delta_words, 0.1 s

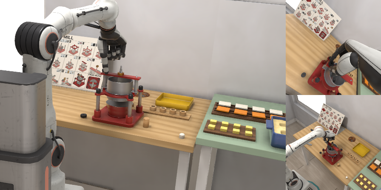R -130 379 1556, 1 100 0, 16 0 99, 7, tips 14 46 177, 29 85 178, 9 63 98, -14 58 89, -31 58 79. Base. Camera 596, 2 30 95, 100 -8 0

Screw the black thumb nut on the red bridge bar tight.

R right 0 close 7t510508498i494493498m500500499r500500500l500500500
